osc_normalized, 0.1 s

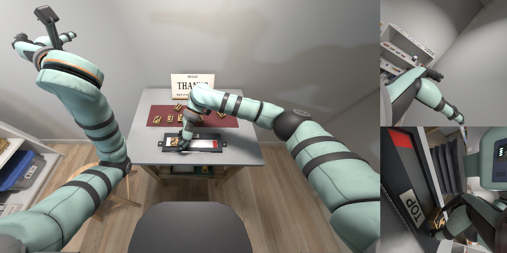R 413 46 30, -1 52 -85, -100 0 0, 33, tips 13 8 104, 12 71 105, 6 37 61. L 512 335 369, 98 21 -3, 21 -98 0, 81, tips 13 10 103, 18 -89 104, 3 -89 105. Base. Head 0 45. Camera 171 1 500, 56 0 -83, 0 -100 0

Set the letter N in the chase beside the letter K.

[0.000, 0.000, 0.000, 0.000, 0.000, 0.000, 0.16, 0.000, 0.000, 0.000, 0.000, 0.000, 0.000, 0.000, 0.000, 0.000, 0.000, 0.000, 0.000, 0.000, 0.000, 0.000, -1.00, 0.000, 0.000, 0.000, 0.000, 0.000, 0.000, 0.000, 0.000, 0.000, 0.000, 0.000, 0.000, 0.000, 0.000]
